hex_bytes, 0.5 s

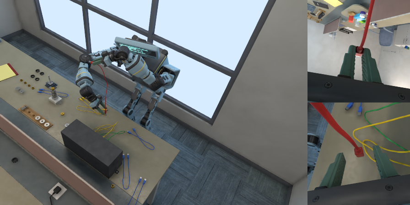R -218 1390 1181, 63 76 -17, -20 -5 -98, 50. L -264 938 1194, -87 50 6, -7 0 -100, 13. Base. Camera 1568, 9 72 68, 99 -12 0

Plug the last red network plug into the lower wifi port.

8027FF81E7EF7F7811E3B800800800800800800FFF800800800
